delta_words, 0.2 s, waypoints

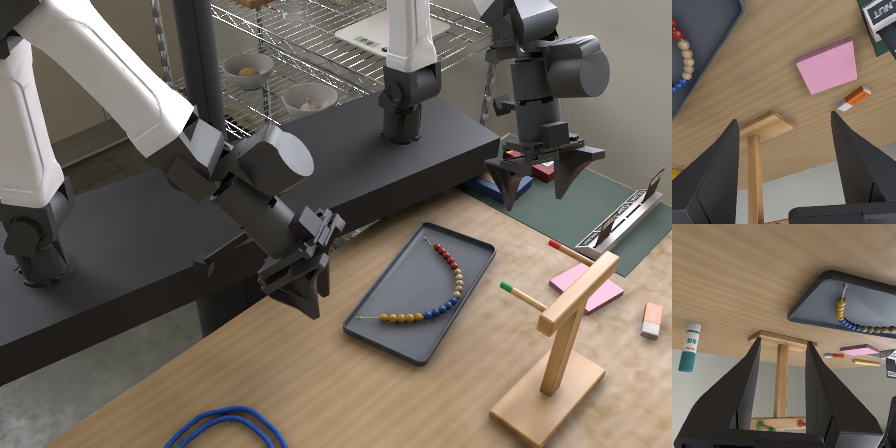R -29 652 622, 67 72 -20, 30 -2 95, 37. L 278 614 787, 17 89 -42, 96 -7 26, 75. Camera 749, 0 64 77, 100 0 0

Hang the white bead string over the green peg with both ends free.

R right 34 down 4 away 23 tipnear 1 ccw 4 tipright 2 close 3
